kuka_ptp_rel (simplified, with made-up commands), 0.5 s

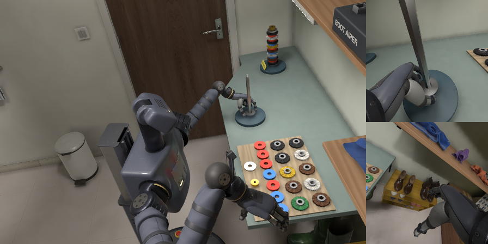R joints 112 60 -62 109 -92 106 -132, 460 -280 387, 0 0 -100, 100 0 0, 96, tips 15 -12 123, 21 106 124, 4 106 125, -13 107 122, -28 104 102. L joints -21 40 65 92 74 -76 -3, 339 647 42, 34 -36 -87, -84 -53 -11, 36, tips 16 -13 125, 15 -84 126, 6 -45 62, -10 -43 56, -22 -42 51. Torso joints 605. Camera 511 -873 1256, -28 73 -62, 96 21 -18

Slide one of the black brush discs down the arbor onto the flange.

L: PTP_REL {A1 -0.28, A2 1.67, A3 1.36, A4 1.21, A5 0.43, A6 -1.80, A7 2.28}
L: GRIP(55.7)
L: SET_thumb({thumb_x -1.3, thumb_y 14.7, thumb_z 0.0})
L: SET_index({index_x 0.1, index_y -9.8, index_z -0.1})
L: SET_middle({middle_x 0.0, middle_y 0.9, middle_z 8.4})
L: SET_ring({ring_x 0.3, ring_y 1.2, ring_z 7.7})
L: SET_little({little_x 0.7, little_y 3.3, little_z 6.6})
